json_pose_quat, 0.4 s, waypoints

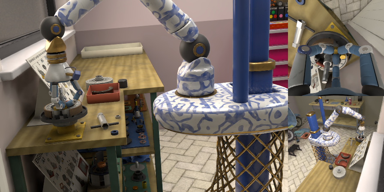R 530 165 909, 0 -1 -100, 97 26 0, 11, tips 0 -14 132, 11 6 132, -12 6 132. Camera 325 1209 1225, -5 -96 -28, -99 8 -7
{"arm": {"position": [0.530, 0.165, 0.909], "rotation": [0.002, 0.610, 0.792, -0.002], "gripper": 0.011, "thumb": [0.000, -0.014, 0.132], "index": [0.011, 0.006, 0.132], "middle": [-0.012, 0.006, 0.132]}}

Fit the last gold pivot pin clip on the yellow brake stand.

{"arm": {"position": [0.529, 0.165, 0.891], "rotation": [0.001, 0.610, 0.792, -0.004], "gripper": 0.000, "thumb": [0.000, 0.004, 0.118], "index": [-0.012, -0.007, 0.109], "middle": [0.011, -0.007, 0.109]}}
